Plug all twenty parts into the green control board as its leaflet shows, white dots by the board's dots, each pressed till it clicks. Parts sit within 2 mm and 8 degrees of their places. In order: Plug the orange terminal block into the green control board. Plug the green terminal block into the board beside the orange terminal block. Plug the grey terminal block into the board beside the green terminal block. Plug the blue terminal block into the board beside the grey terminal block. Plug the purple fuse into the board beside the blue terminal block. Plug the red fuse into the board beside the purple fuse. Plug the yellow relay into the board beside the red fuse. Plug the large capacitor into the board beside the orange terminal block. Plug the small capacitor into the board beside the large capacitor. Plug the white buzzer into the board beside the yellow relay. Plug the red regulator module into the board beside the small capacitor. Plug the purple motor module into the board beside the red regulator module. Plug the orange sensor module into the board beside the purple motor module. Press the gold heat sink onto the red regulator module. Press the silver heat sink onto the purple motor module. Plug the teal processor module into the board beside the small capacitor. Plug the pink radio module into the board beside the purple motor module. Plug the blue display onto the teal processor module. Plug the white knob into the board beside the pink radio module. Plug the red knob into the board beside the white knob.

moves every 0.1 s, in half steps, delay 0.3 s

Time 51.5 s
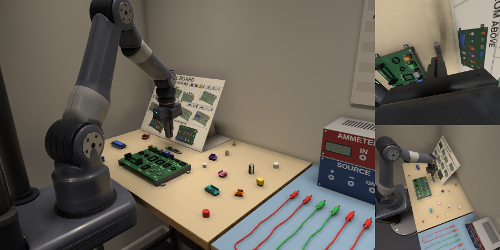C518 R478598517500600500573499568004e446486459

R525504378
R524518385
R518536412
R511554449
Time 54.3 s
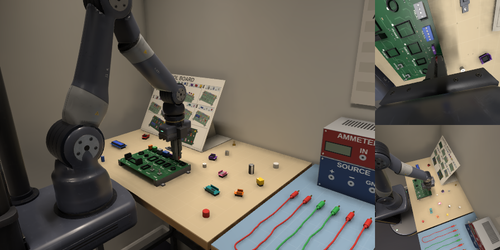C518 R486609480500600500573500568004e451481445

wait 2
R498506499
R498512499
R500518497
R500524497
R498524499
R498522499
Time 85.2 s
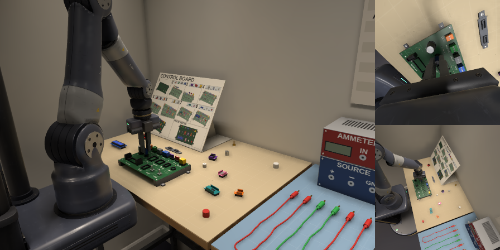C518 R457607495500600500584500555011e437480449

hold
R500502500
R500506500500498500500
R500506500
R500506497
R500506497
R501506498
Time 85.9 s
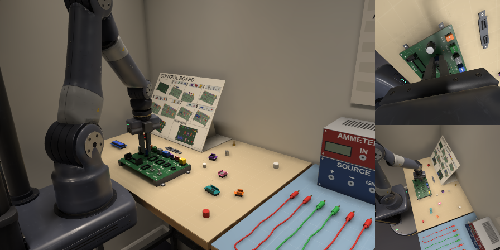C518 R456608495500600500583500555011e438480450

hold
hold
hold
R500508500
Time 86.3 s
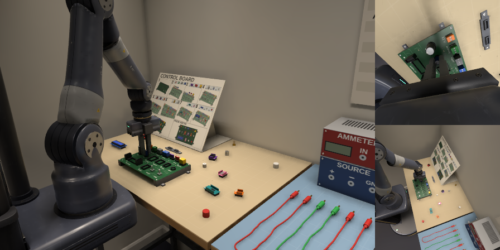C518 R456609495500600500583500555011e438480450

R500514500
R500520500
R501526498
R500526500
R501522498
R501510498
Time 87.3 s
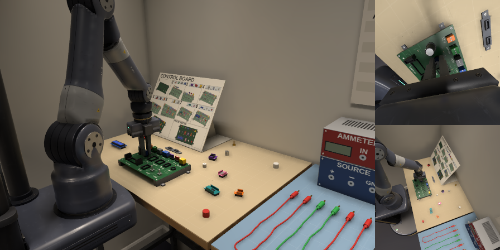C518 R456610495500600500583500555011e438481451

hold
hold
R501498498500500500515
hold
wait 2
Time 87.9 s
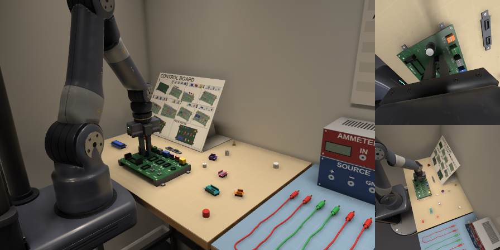C518 R456610495500600500583500555012e438481451

R498486499
R498460499
R525450492500508500500
R569460476500522500500
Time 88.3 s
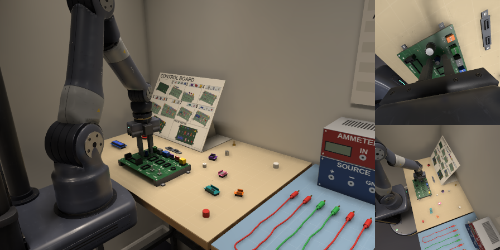C518 R456609495500600500583500555026e438480450

R603476466500536500500
R620488461500548500500
R623498461500556500500
R624500459500558500500
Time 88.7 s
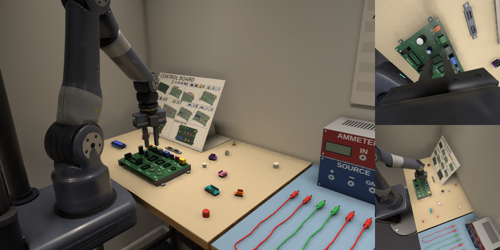C518 R469600491500600500591500542026e439478443

R620506458498556499500
R611516462498552499500
R592530470498544499500
R563546480500530497500
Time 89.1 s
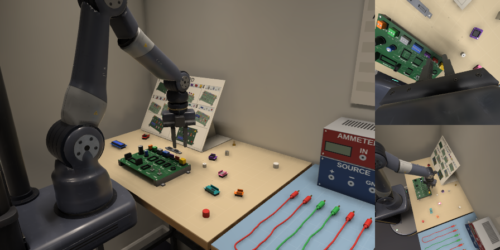C518 R495600483499600501600501502026e451481443

R533546488500516497500
R512536495
R503520497
R498508499
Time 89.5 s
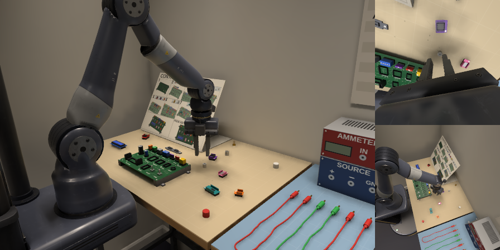C518 R509607478500600500598500479026e461485445

R500500500
hold
hold
hold
R498510499
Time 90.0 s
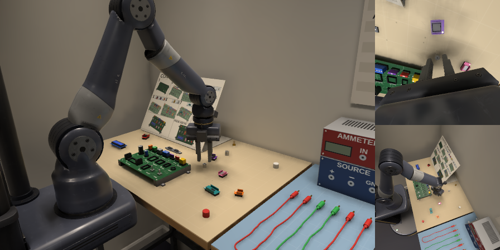C518 R510611478500600500598500478026e464487447

R498518499
R500520500
R500516500
hold
R498502499
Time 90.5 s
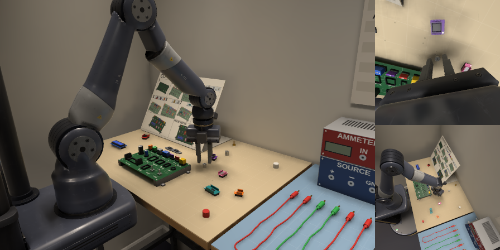C518 R510614478500600500598500478026e466489448

hold
hold
hold
R500500497500500500474
hold
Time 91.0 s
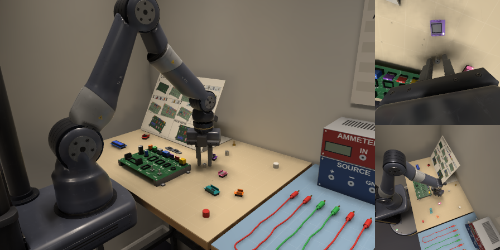C518 R510615478500600500598500478026e467489448

hold
hold
hold
hold
R498488499
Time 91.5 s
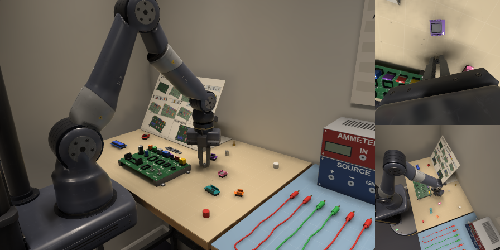C518 R510615478500600500598500478012e467489448

R498472499
R482450493500506500500
R456430482500512500500
R424434466500516500500
R400466454500518503500
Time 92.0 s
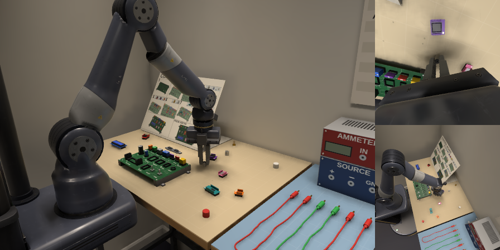C518 R509612478500600500597500478012e463487446

R399498456500516503500
R420520465500512500500
R448530478500508500500
R475530490
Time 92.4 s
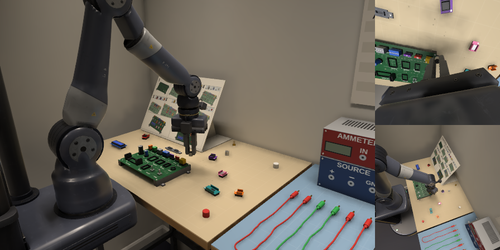C518 R492601471500600500594500466012e446478436

R493522496
hold
hold
R501500498
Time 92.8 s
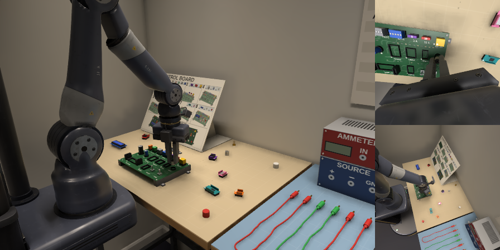C518 R483607467500600500592500462012e446478437

hold
hold
hold
hold
hold
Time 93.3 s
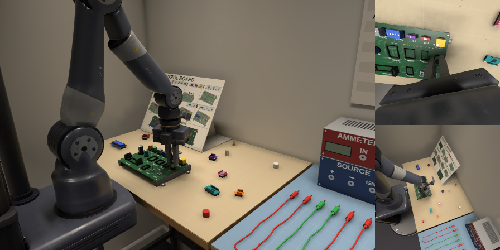C518 R483608467500600500592500462012e446478437

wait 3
R500502497
R500504497
R500504497
R500506497
R500506500
R500506500
hold
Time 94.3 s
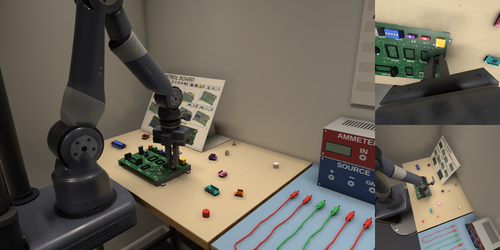C518 R483609466500600500592500462012e447479437

hold
hold
R501508498
R501514498
R500520500
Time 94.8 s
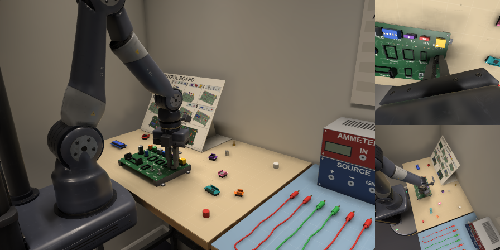C518 R483610466500600500592500462012e448479438

R500526500
hold
hold
R501514498
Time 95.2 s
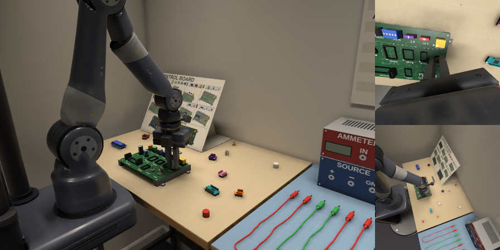C518 R483610466500600500592500462012e449479438

R498504499
R498502499
hold
hold
hold
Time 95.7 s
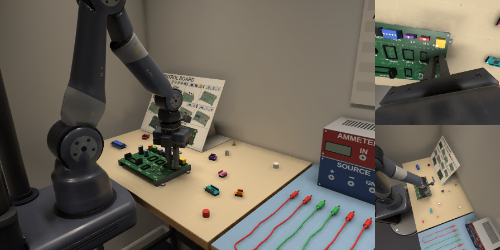C518 R483610466500600500592500462012e448479438

hold
R500500500
hold
hold
hold
R500500500500500500526
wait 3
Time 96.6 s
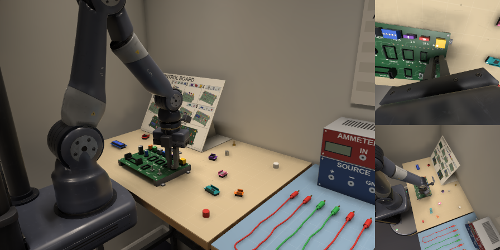C518 R483610466500600500592500462012e448479438

hold
hold
R500494497
R500480497
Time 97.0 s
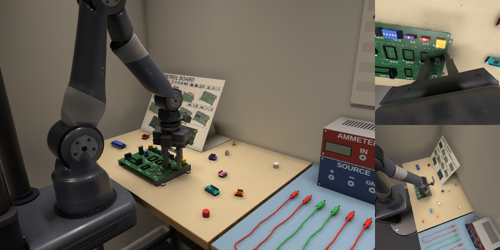C518 R483610467500600500592500462038e448479438

R495466512
R482456544
R468460577
R460476602500502500500
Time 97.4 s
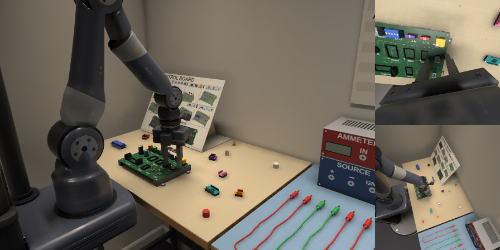C518 R482606467500600500592500462038e445478436

R457492615
R453500620500502503500
R452502621500502503500
R453500620502502501500
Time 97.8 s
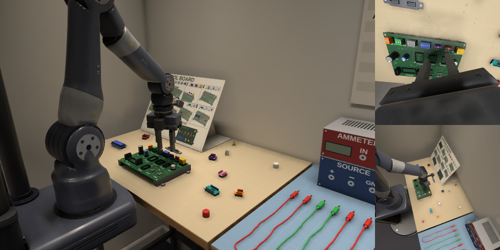C518 R475600488501600500592499461038e441478442

R452500621
R453500620502502501500
R453500620502504501500
R455500618
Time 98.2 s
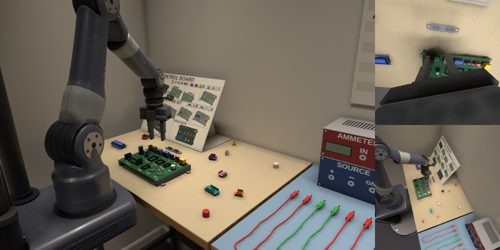C518 R464600514500600500592500460038e441483457

R454504615
R455508611500502500500
R462518596
R474534569
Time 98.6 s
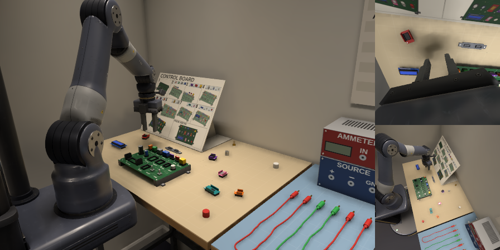C518 R454601539500600500591500458038e438492473

R485542540
R494534516
R499522502
hold
